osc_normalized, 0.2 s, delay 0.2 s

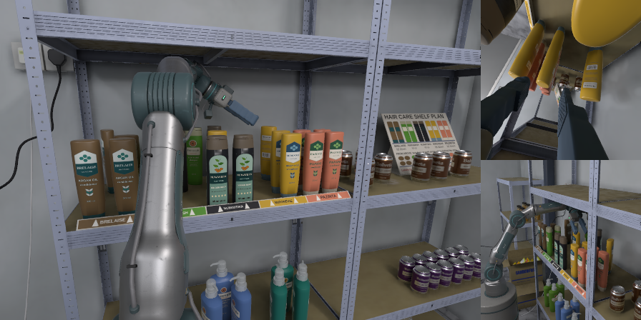R 579 -322 1268, -1 -82 -57, 100 -1 -1, 53. Base. Camera -298 -29 1333, 93 -28 -22, -29 -96 1

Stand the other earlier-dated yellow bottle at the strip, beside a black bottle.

[0.053, 0.283, -0.001, 0.004, -0.001, -0.011, -0.18, 0.000, 0.000, 0.000]
